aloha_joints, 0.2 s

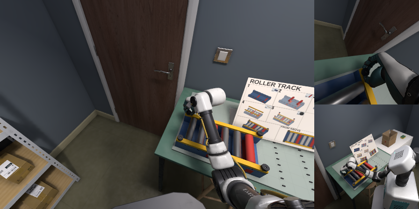R joints 20 17 104 23 -86 -4, 522 -298 93, 0 1 -100, 99 17 0, 16, tips 6 33 123, 25 63 125, 6 65 125, -10 41 58, -22 41 53. Torso joints 448. Base. Camera 72 -20 653, 69 -14 -71, -20 -98 0
[0.342, 0.305, 1.812, 0.396, -1.498, -0.067, 0.17, 0.006, 0.033, 0.123, 0.025, 0.063, 0.125, 0.006, 0.065, 0.125, -0.010, 0.041, 0.058, -0.022, 0.041, 0.053, 0.448, 0.000, 0.000, 0.000]

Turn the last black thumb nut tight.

[0.340, 0.218, 1.818, 0.170, -1.510, 0.111, 0.00, 0.022, 0.060, 0.112, 0.022, 0.050, 0.121, 0.006, 0.049, 0.119, -0.010, 0.041, 0.057, -0.021, 0.041, 0.052, 0.448, 0.000, 0.000, 0.000]
